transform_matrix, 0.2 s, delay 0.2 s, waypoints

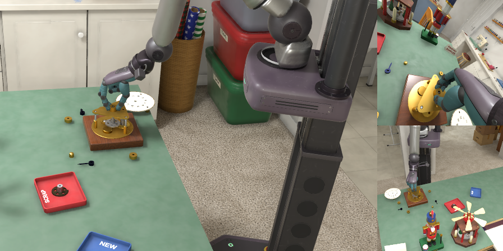R 524 -5 106, 3 0 -100, 100 -7 3, 14, tips 15 33 124, 24 61 126, 6 63 125, -10 42 56, -22 41 51. Base. Camera 260 1416 977, 2 -84 -54, -99 -9 11
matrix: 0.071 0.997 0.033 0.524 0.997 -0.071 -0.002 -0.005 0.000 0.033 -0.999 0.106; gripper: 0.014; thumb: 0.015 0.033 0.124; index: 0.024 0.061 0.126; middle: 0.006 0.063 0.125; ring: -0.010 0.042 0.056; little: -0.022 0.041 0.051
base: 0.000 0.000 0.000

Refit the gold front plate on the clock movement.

matrix: 0.072 0.997 0.033 0.524 0.997 -0.072 -0.002 -0.005 0.000 0.034 -0.999 0.083; gripper: 0.000; thumb: 0.018 0.059 0.113; index: 0.021 0.047 0.120; middle: 0.006 0.049 0.119; ring: -0.010 0.041 0.057; little: -0.021 0.041 0.051
base: -0.001 0.000 0.000
